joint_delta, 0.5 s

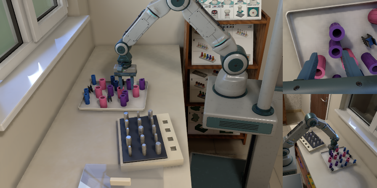R joints -6 37 -4 102 3 42 -97, 576 33 97, 0 0 -100, 99 14 0, 46. Torso joints 504. Base. Camera 152 1232 841, 24 -81 -53, -97 -25 -5

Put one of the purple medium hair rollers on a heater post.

R505514503473497513433500 B500500500
